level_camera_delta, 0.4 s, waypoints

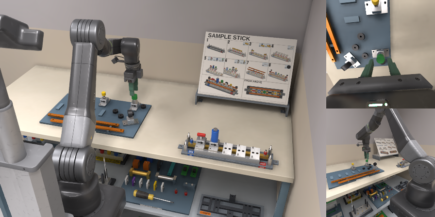R -146 827 1446, 0 100 0, 26 0 96, 41. Base. Camera 933, -1 54 84, 100 1 0

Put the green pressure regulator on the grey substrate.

R502572499
